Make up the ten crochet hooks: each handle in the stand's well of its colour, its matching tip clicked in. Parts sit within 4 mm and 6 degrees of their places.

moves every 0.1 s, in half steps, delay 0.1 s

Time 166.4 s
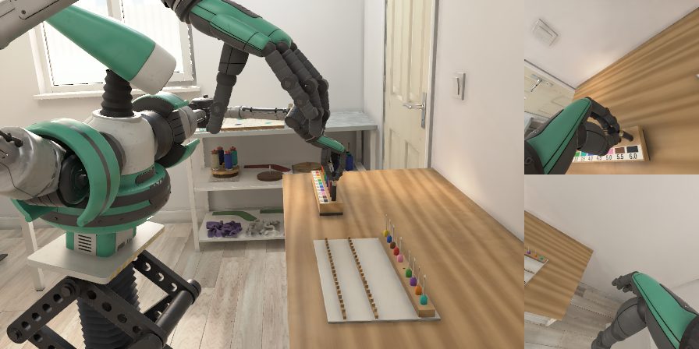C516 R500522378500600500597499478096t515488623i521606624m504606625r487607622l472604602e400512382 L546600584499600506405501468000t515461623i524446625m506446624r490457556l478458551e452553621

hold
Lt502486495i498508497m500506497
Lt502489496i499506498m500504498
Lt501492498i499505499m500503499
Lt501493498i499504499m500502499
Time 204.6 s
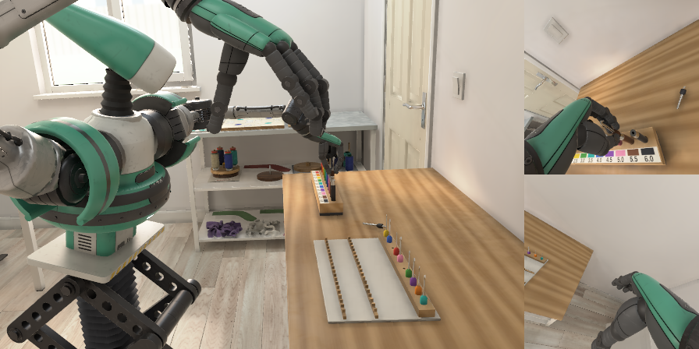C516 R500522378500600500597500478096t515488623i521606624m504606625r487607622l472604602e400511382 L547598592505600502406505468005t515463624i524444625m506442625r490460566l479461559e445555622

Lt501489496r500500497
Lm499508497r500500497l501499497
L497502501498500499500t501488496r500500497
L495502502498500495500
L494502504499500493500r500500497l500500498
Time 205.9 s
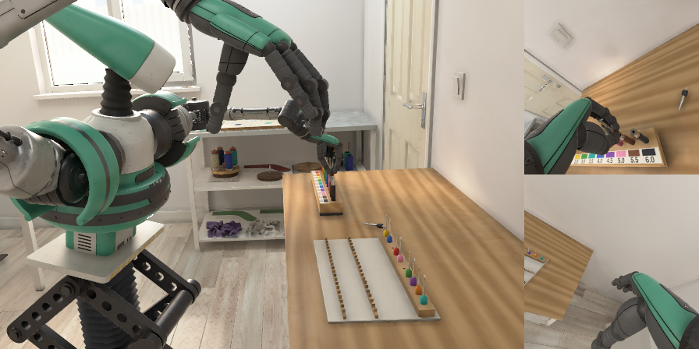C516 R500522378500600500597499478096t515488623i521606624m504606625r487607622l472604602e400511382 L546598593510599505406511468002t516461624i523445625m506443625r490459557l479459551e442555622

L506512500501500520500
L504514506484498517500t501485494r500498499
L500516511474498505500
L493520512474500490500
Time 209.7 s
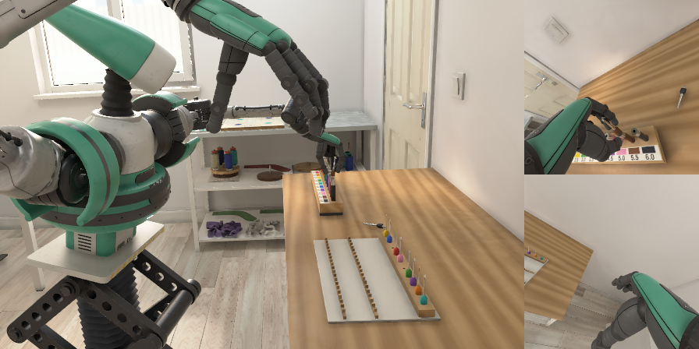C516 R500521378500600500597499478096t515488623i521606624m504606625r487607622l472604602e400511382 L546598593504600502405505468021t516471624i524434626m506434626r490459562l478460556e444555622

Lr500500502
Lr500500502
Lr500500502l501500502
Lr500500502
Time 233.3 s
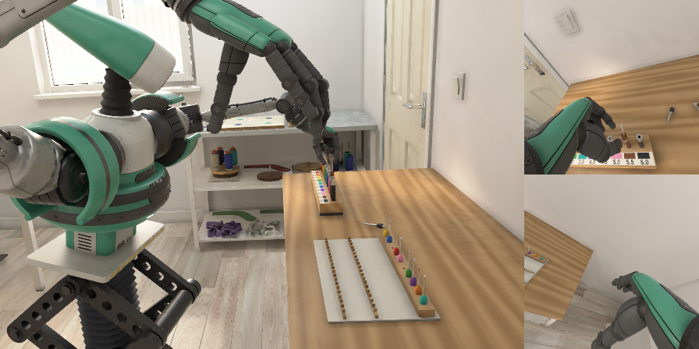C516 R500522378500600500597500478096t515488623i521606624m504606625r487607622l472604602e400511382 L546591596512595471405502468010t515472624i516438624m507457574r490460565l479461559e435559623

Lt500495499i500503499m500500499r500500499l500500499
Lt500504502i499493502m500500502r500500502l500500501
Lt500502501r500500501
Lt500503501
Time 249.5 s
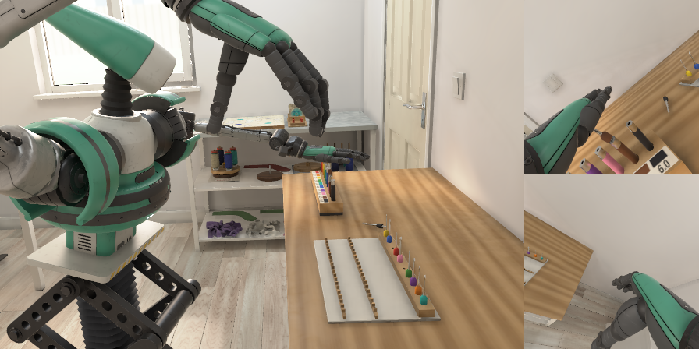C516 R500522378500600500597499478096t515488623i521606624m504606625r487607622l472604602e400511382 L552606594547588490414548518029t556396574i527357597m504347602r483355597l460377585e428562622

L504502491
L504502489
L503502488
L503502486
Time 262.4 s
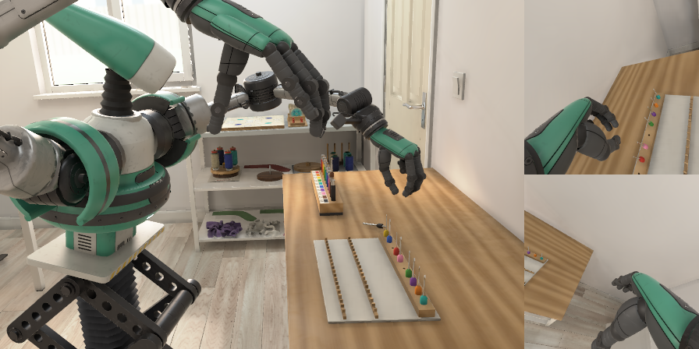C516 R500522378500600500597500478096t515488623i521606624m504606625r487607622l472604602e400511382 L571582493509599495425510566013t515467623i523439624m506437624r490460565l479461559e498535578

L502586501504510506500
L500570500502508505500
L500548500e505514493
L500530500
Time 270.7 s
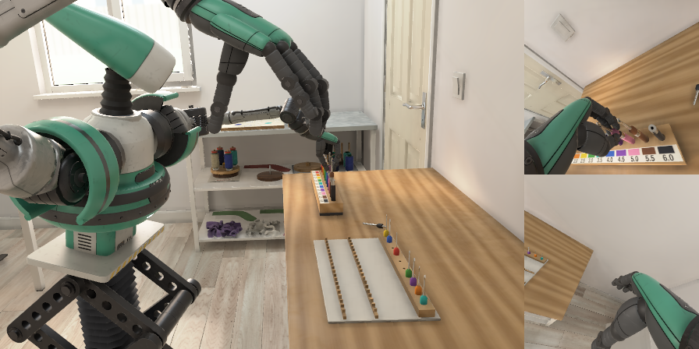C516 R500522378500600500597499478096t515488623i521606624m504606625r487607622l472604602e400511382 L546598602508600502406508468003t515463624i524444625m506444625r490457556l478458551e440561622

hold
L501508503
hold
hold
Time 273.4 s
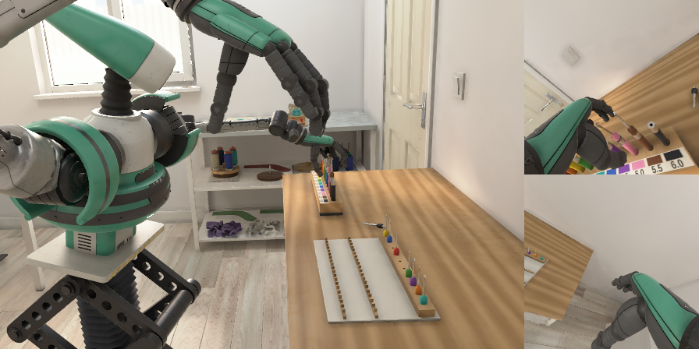C516 R500522378500600500597500478096t515488623i521606624m504606625r487607622l472604602e400511382 L548600602531595504406531486064t515493624i524413625m506414625r490460566l478461560e429566622

L504518500
L500514500
L500510500
L500508500
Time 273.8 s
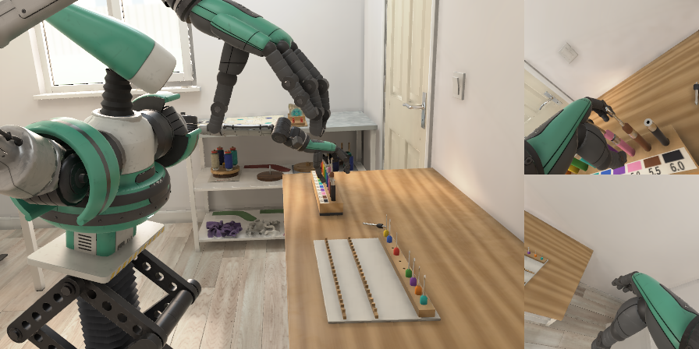C516 R500521378500600500597500478096t515488623i521606624m504606625r487607622l472604602e400511382 L550605602531595505406532485064t515493624i524413625m506414625r490460566l478461560e431566622

L500508500
L500506500
L500504500
hold
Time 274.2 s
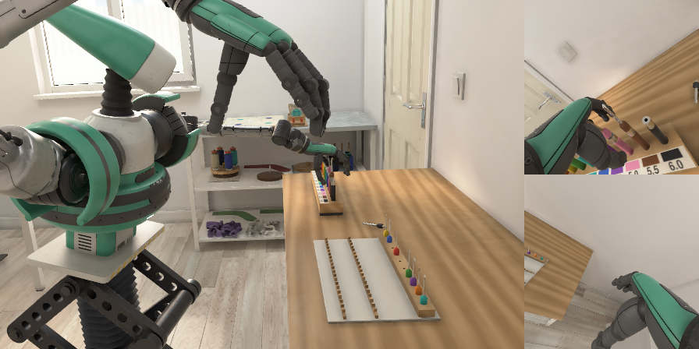C516 R500522378500600500597500478096t515488623i521606624m504606625r487607622l472604602e400511382 L550607602532595505406532485064t515493624i524413625m506414625r490460566l478461560e431566622

hold
hold
L497502501
L497504501
L499506502
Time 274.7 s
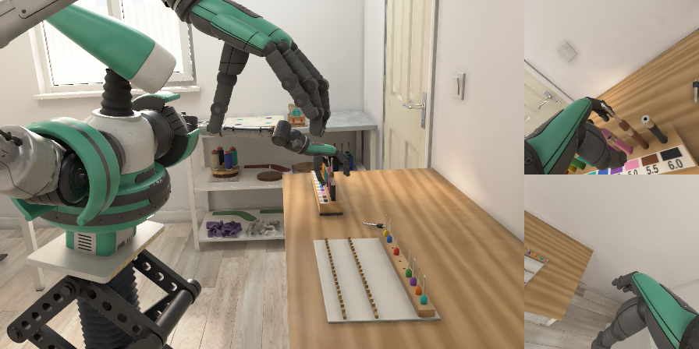C516 R500522378500600500597500478096t515488623i521606624m504606625r487607622l472604602e400511382 L550607602532595505406532485064t515493624i524413625m506414625r490460566l478461560e431566622

L500506500
hold
hold
hold
L503504499
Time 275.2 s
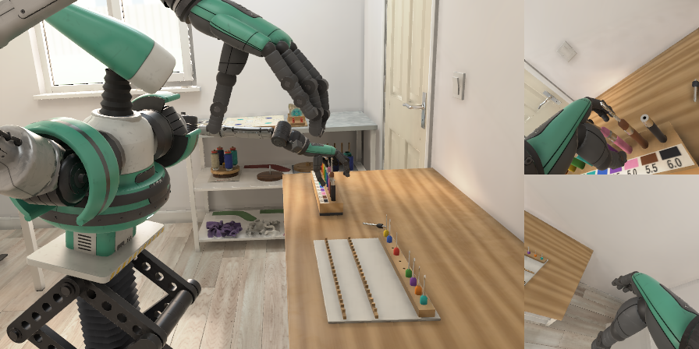C516 R500522378500600500597499478096t515488623i521606624m504606625r487607622l472604602e400511382 L550607602532595505406532485064t515493624i524413625m506414625r490460566l478461560e431566622

L506506496
L509508495
L509512495
L507516499
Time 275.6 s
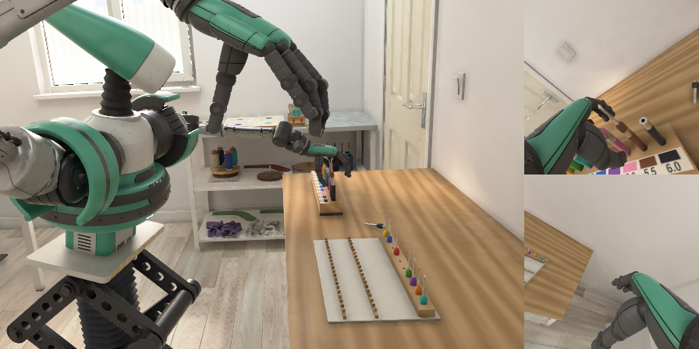C516 R499522378501600500597499478096t515488623i521606624m504606625r487607622l472604602e400511382 L551608601532595505406532485064t515493624i524413625m506414625r490460566l478461560e432566622

L505520504
L503522508
L500526511
L499528513
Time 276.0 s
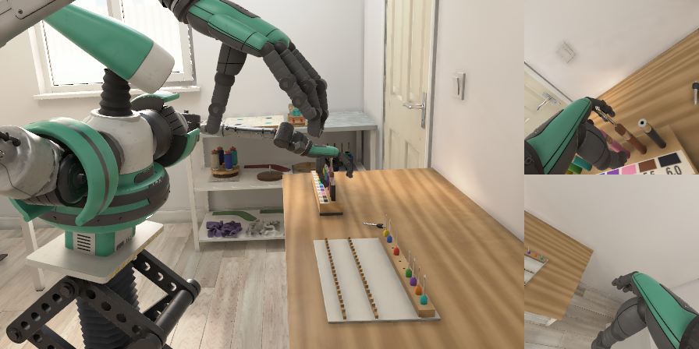C516 R499522378501600500597499478096t515488623i521606624m504606625r487607622l472604602e400511382 L552608601532595505407533485064t515493624i524413625m506414625r490460566l478461560e433565622

L499530514
L497530514
L495532513
hold
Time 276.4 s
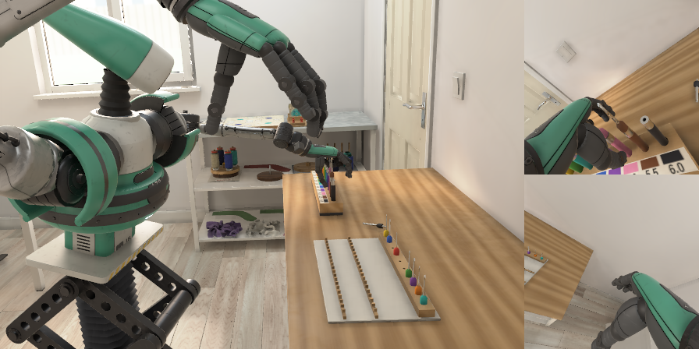C516 R499522377501600500597499478096t515488623i521606624m504606625r487607622l472604602e400511382 L552608602532595505407533486064t515493624i524413625m506414625r490460566l478461560e433565622

hold
hold
L498534510
L496536511
L493536508
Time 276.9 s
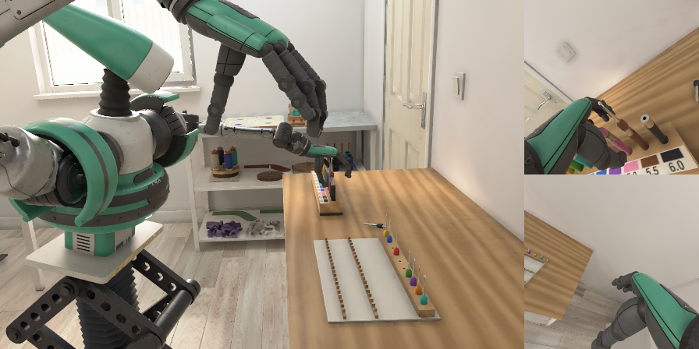C516 R499522377501600500597499478096t515488623i521606624m504606625r487607622l472604602e400511382 L551609603532595505407533486064t515493624i524413625m506414625r490460566l478461560e432565622

L494538504e488516497
L497538501e494512498
L500538500
hold
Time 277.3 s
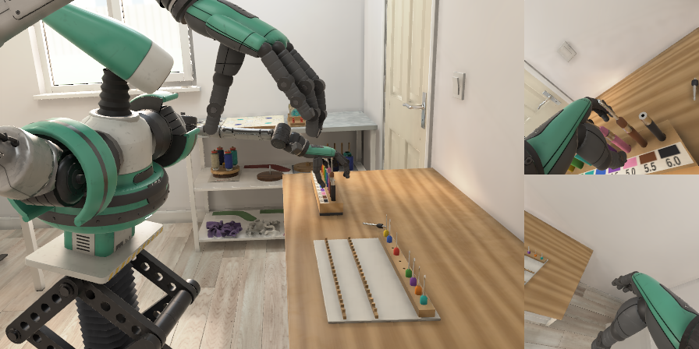C516 R499522377501600500597499478096t515488623i521606624m504606625r487607622l472604602e400511382 L550609602532594505407533486064t515493624i524413625m506414625r490460566l478461560e431566622

hold
hold
L505538509
L508538507
L510540508e510490502
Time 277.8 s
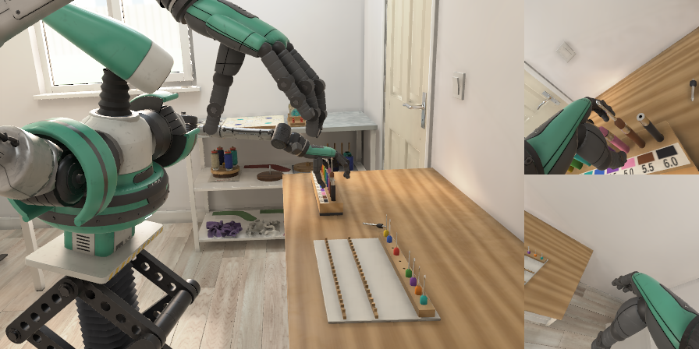C516 R499522377501600500597499478096t515488623i521606624m504606625r487607622l472604602e400511382 L550609601532595505407533486064t515493624i524413625m506414625r490460566l478461560e432566622

L512540507e512486503
L512542509e510490502
hold
L503536514
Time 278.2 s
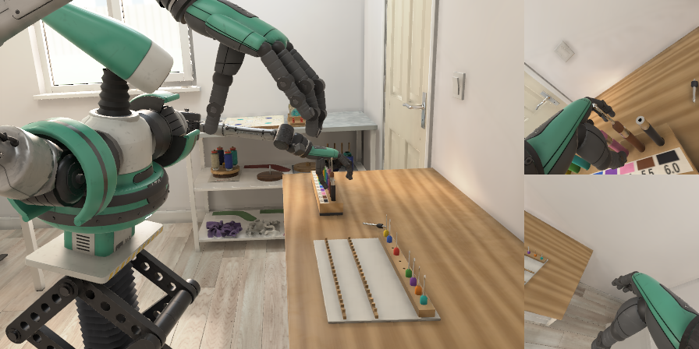C516 R499521377501600500597499478096t515488623i521606624m504606625r487607622l472604602e400511382 L552609601532595505407532486064t515493624i524413625m506414625r490460566l478461560e434563622

L500536517
L498536516
hold
Lt500499500
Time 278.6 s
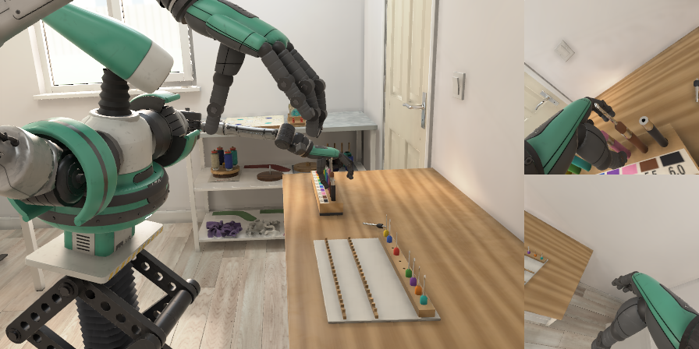C516 R499522377501600500597499478096t515488623i521606624m504606625r487607622l472604602e400511382 L553610602532595505406532486065t515494624i524413625m506414625r490460566l478461560e434563622

hold
L501534509
L501526507
L501516503
L502508501
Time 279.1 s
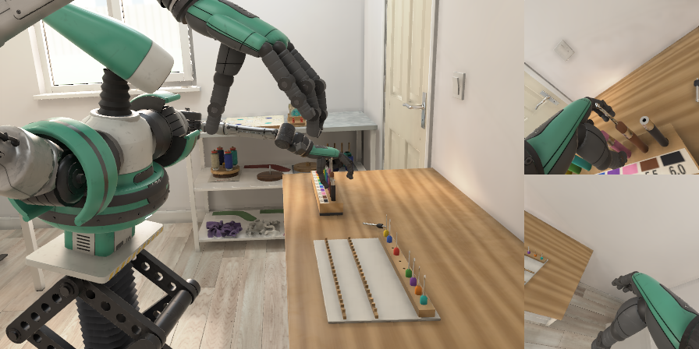C516 R499522377501600500597499478096t515488623i521606624m504606625r487607622l472604602e400511382 L553609602531595505406531485065t515494624i524413625m506414625r490460566l478461560e434563622

L501500498499500497500
L494488498t500498500
L489476500
L480460501t500499500
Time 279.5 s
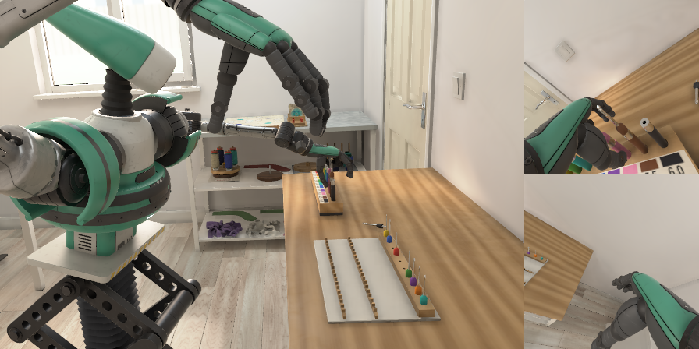C516 R500521378500600500597500478096t515488623i521606624m504606625r487607622l472604602e400511382 L552608602531595504406531485064t515493624i524413625m506414625r490460566l478461560e434563622

L475454499t500501500
L483468500
hold
L500500500
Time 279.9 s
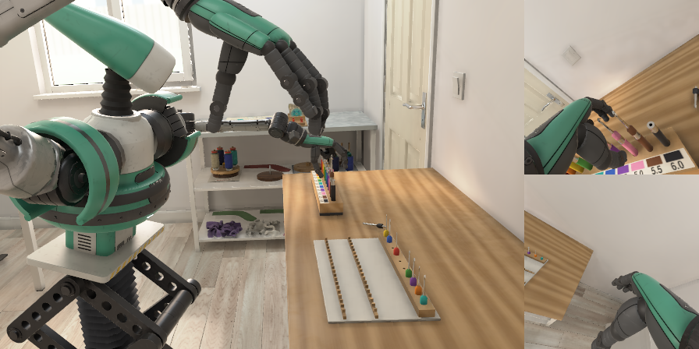C516 R499521378501600500597499478096t515488623i521606624m504606625r487607622l472604602e400511382 L548600602532595505407532485064t515493624i524413625m506414625r490460566l478461560e429564622

hold
hold
hold
hold
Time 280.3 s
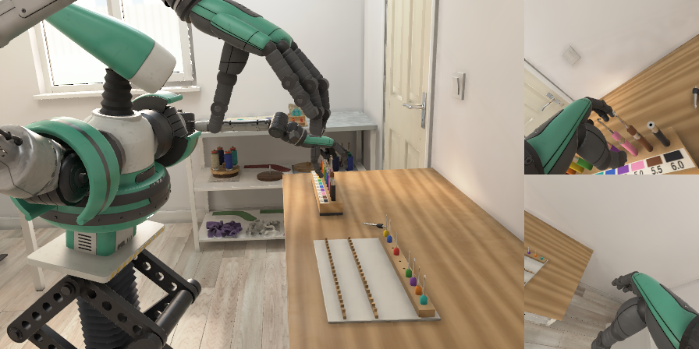C516 R500521378500600500597499478096t515488623i521606624m504606625r487607622l472604602e400511382 L548600602532595505407532485064t515493624i524413625m506414625r490460566l478461560e429564622

hold
hold
hold
hold
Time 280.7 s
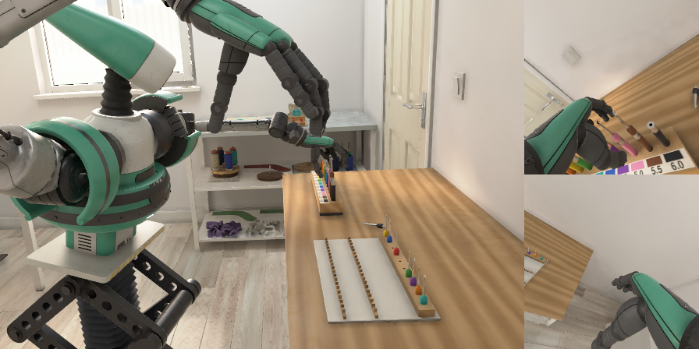C516 R500521378500600500597499478096t515488623i521606624m504606625r487607622l472604602e400511382 L548600602532595505407532485064t515493624i524413625m506414625r490460566l478461560e429564622

hold
L500482500t500495500i499504500m500504500e503506499
L500462500t500489500i499510500m500510500e507504499
L500436500t500488500i500512500m500512500e506500500
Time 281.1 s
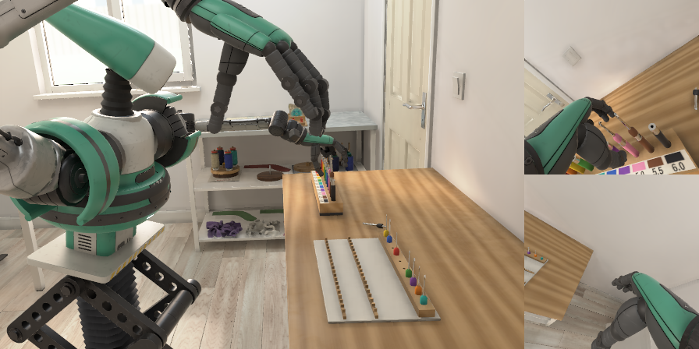C516 R500522378500600500597500478096t515488623i521606624m504606625r487607622l472604602e400511382 L548598602532595504407532485060t515491624i524415625m506416625r490460566l478461560e429564622

L501420498t500489500i500512500m500512500e513496501
L501424487501502503500t500490500i500512500m500512500
L505438472501506503500t500491500i500511500m500510500
L510458444501510503500t500491500i500506500m500505500
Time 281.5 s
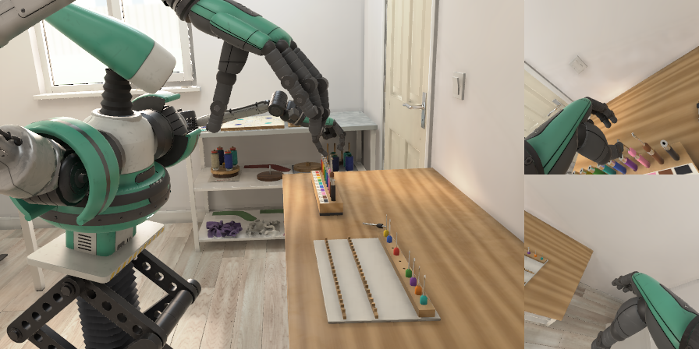C516 R500521378501600500597499478096t515488623i521606624m504606625r487607622l472604602e400511382 L548583600531595504406531486031t515477624i524431626m506431625r490460566l478461560e431564622

L514472417501512503500t500497500i500504500m500503500
L517486399502516505500t500497500
L518496391502518505500t500497499i500504499m500503499
L519502387501520507500t500499500i500501500m500501500
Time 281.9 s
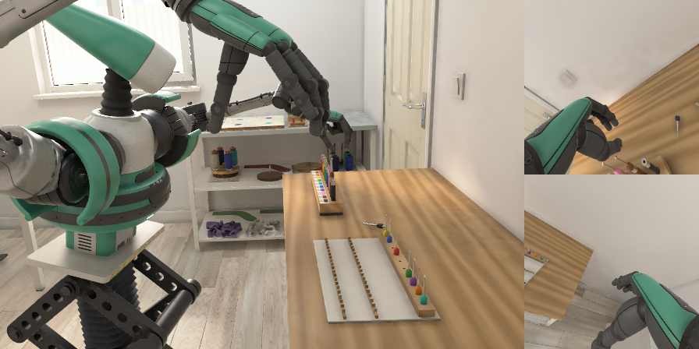C516 R500522378500600500597500478096t515488623i521606624m504606625r487607622l472604602e400511382 L551578585529596503405530495021t515472624i524436626m506436625r490460566l478461560e441558622

L519506387501522507500t500499500
L518510389501524507500
L518514389502524505500i500499500
L518516389502526505500
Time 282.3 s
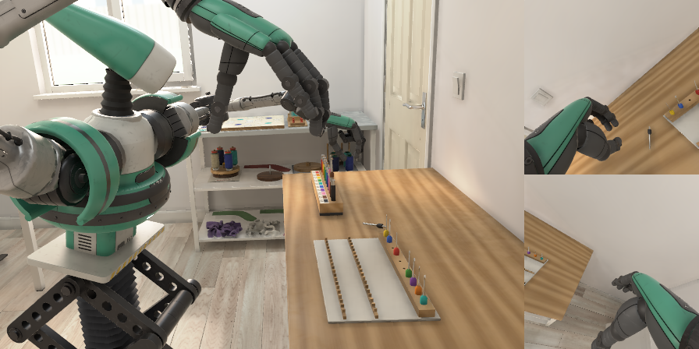C516 R500522378500600500597499478096t515488623i521606624m504606625r487607622l472604602e400511382 L555579558524597500404524513018t515470624i524437626m506437625r490460566l478461560e456551619

Re500500500 L518518389501526507500e574462461
L520520392501526507500
L520518392501526507500
L518520391503526508500
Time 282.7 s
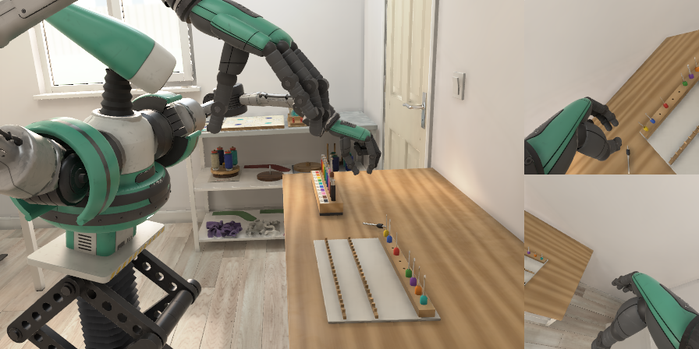C516 R500522378500600500597499478096t515488623i521606624m504606625r487607622l472604602e400511382 L560583535519598498407518531018t515470624i524436625m506437625r490460566l478461560e472543611

L518518391501526507500e569476435
L518520389501526507500e565478429
L518520391502526505500e561486423
L518520391502524505500e559494416
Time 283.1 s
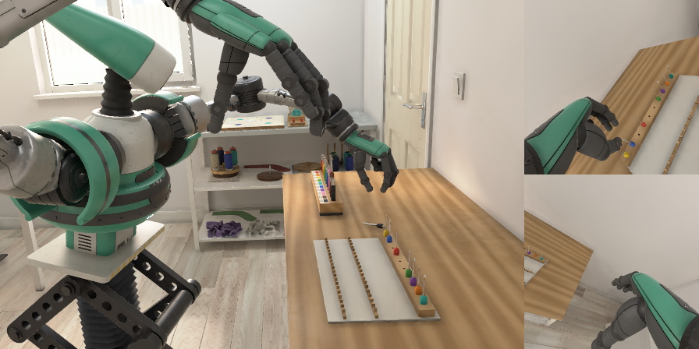C516 R500521378500600500597499478096t515488623i521606624m504606625r487607622l472604602e400511382 L563587514513599497412513547018t515470624i524436625m506437625r490460566l478461560e487538597

L518516389502522505500e552496413
L518522391502522505500e547504409
L520518392500520504500e542512405
L519526393500518504500e534518404
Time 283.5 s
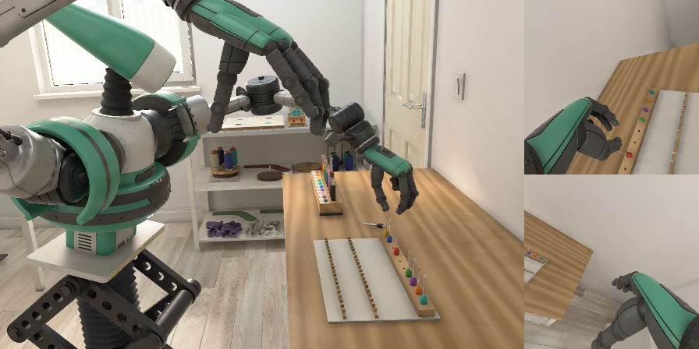C516 R500521378501600500597499478096t515488623i521606624m504606625r487607622l472604602e400511382 L567592488507600498422507563018t515470624i524436625m506437625r490460566l478461560e498537578

L517532399500516504500e528524403
L515534418499514502500
L510542444500510500500
L507536471500504500500
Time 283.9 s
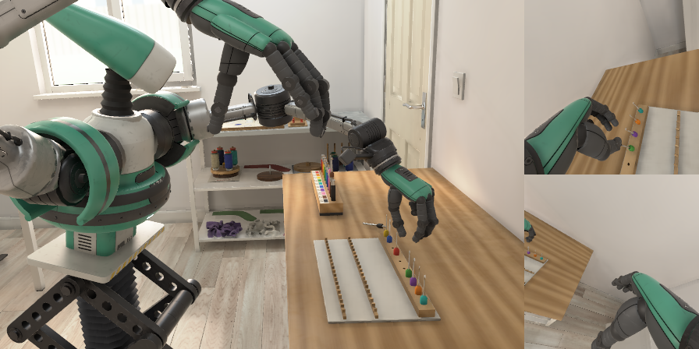C516 R500522378500600500597500478096t515488623i521606624m504606625r487607622l472604602e400511382 L570599468504600498430504571018t515470624i524436626m506437625r490460566l478461560e504542558

L503526488
L502516501
L499510502
hold
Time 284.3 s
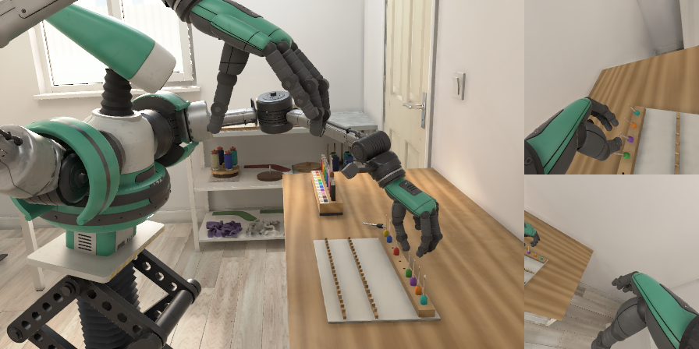C516 R500522378500600500597499478096t515488623i521606624m504606625r487607622l472604602e400511382 L571604466504600498431504572018t515470624i524436626m506437625r490460566l478461560e505546553

L500502500
hold
hold
L500498500500502500500
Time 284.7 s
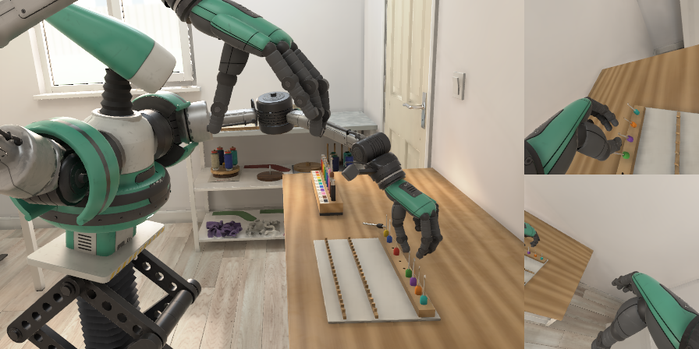C516 R500522378500600500597500478096t515488623i521606624m504606625r487607622l472604602e400511382 L571605465504600498431504572018t515470624i524436626m506437625r490460566l478461560e505546553

hold
hold
L498518499
L498540499
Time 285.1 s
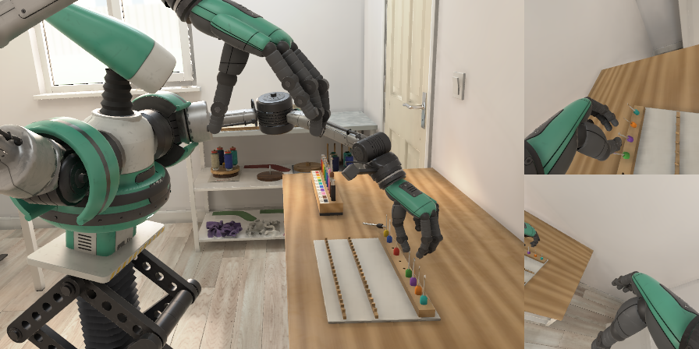C516 R500522378500600500597500478096t515488623i521606624m504606625r487607622l472604602e400511382 L571605465504600498431504572018t515470624i524436626m506437625r490460566l478461560e505546553

L500556500e500518494
L501560503
L499550502
L498538499
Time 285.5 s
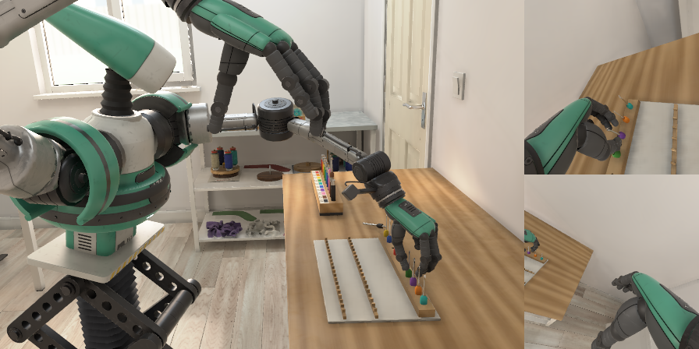C516 R500522378500600500597500478096t515488623i521606624m504606625r487607622l472604602e400511382 L571616465504600498431504572018t515470624i524436626m506437625r490460566l478461560e506550552

L500522500
L500512500
hold
hold
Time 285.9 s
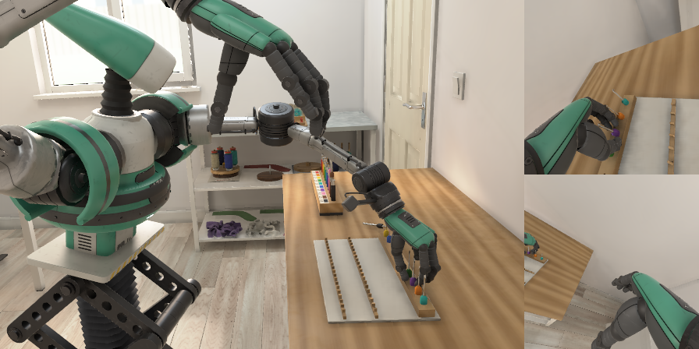C516 R500522378500600500597500478096t515488623i521606624m504606625r487607622l472604602e400511382 L571621465504600498431504572018t515470624i524436625m506437625r490460566l478461560e506553551

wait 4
L499498502
hold
hold
hold
Lt500495500i500505500m500505500
hold
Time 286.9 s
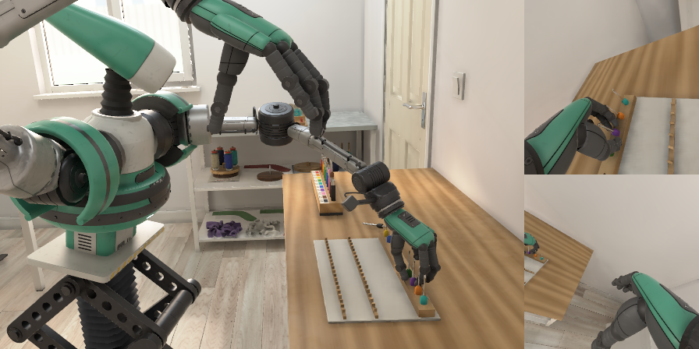C516 R500522378500600500597500478096t515488623i521606624m504606625r487607622l472604602e400511382 L571621466504600498431504572018t515470624i524436626m506437625r490460566l478461560e506553551

Li500506500m500505500
Lt499496500i500506500m500505500
Lt499496500i500506500m501505500
Lt500501500i500503500m500505500
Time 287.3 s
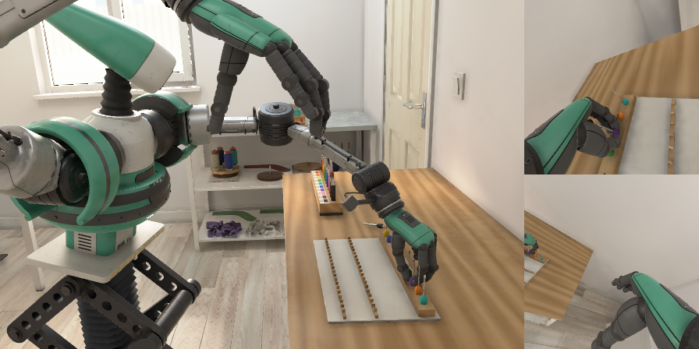C516 R500522378500600500597500478096t515488623i521606624m504606625r487607622l472604602e400511382 L571621466504600498431504572008t515465624i524442626m506442626r490460566l478461560e506553551

Lt501494498i499503498m500502498r500500499
Lt502487495i498506497m499505496r500500497l501500497
Lt501486495m500504497
Lr500500497
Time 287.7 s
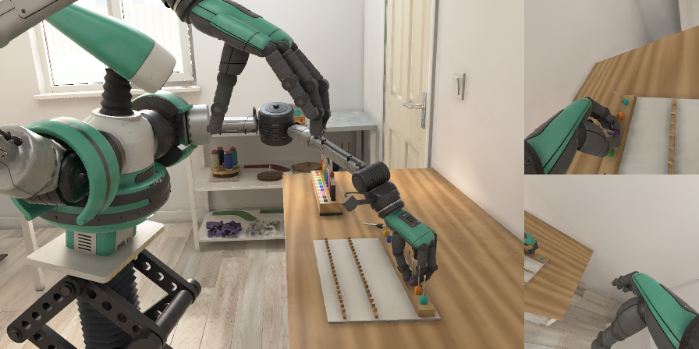C516 R500522378500600500597500478096t515488623i521606624m504606625r487607622l472604602e400511382 L571621465504600498431504572005t515464624i524444625m506444625r490460565l479461559e506553551

L500494500i499507498m500505498r500500497l501499497
L500488500t501488496
L500474500m500506497r500500497
L500458500t501487496i498507497r500499497l500500498
